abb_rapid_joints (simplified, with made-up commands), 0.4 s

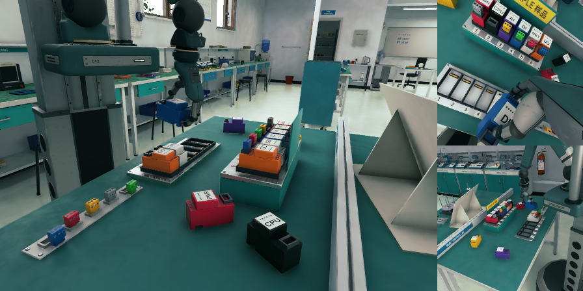R joints -17 27 132 25 11, 344 106 961, -66 -7 -75, 75 6 -66, 69, tips 15 5 124, 21 89 125, 4 90 125. Torso joints 743. Base. Camera 944 -352 1128, -65 68 -34, 71 70 3
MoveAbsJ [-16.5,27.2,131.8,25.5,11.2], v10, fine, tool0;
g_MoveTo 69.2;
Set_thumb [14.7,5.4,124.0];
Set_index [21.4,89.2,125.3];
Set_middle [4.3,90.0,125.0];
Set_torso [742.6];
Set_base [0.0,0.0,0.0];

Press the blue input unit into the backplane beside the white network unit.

MoveAbsJ [-25.9,40.1,129.6,15.7,4.0], v300, fine, tool0;
g_MoveTo 54.4;
Set_thumb [16.9,33.3,121.0];
Set_index [20.2,69.8,124.1];
Set_middle [4.5,79.9,124.0];
